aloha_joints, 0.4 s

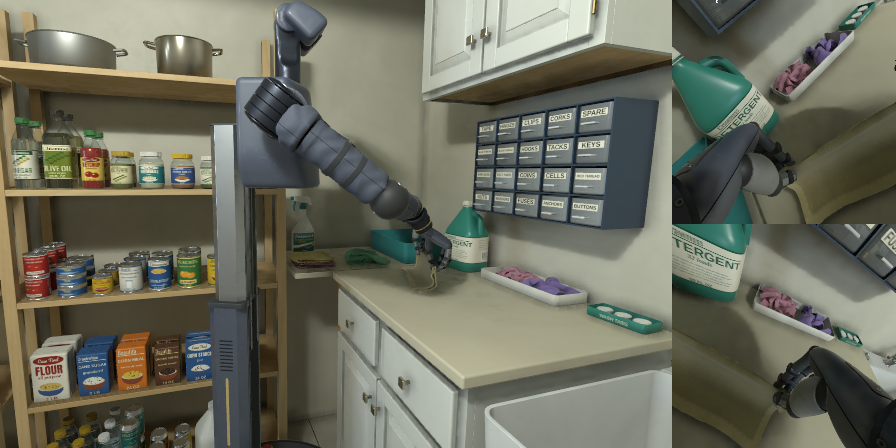R joints 52 -7 -87 71 18 -71 83, 500 174 985, -4 10 -99, 100 9 -4, 0, tips 15 38 125, 22 53 126, 4 53 125, -13 47 122, -28 49 110. L joints 68 74 -109 101 32 -27 74, 482 389 986, -2 -11 -99, -100 -9 3, 1, tips 16 -34 125, 22 -50 125, 4 -50 125, -13 -47 122, -27 -49 109. Torso joints 922. Base. Camera 288 -1078 1286, -9 99 -13, 100 10 1
[1.181, 1.289, -1.894, 1.769, 0.560, -0.471, 1.299, 0.01, 0.016, -0.034, 0.125, 0.022, -0.050, 0.125, 0.004, -0.050, 0.125, -0.013, -0.047, 0.122, -0.027, -0.049, 0.109, 0.908, -0.113, -1.515, 1.238, 0.319, -1.244, 1.441, 0.00, 0.015, 0.038, 0.125, 0.022, 0.053, 0.126, 0.004, 0.053, 0.125, -0.013, 0.047, 0.122, -0.028, 0.049, 0.110, 0.922, 0.000, 0.000, 0.000]

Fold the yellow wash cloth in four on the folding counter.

[1.202, 1.163, -1.951, 1.584, 0.676, -0.392, 1.223, 0.00, 0.016, -0.052, 0.118, 0.020, -0.040, 0.121, 0.004, -0.047, 0.123, -0.013, -0.047, 0.122, -0.028, -0.050, 0.109, 0.900, -0.181, -1.498, 1.011, 0.349, -1.115, 1.374, 0.00, 0.016, 0.055, 0.119, 0.021, 0.042, 0.122, 0.004, 0.048, 0.123, -0.013, 0.048, 0.122, -0.028, 0.050, 0.110, 0.921, 0.000, 0.000, 0.000]
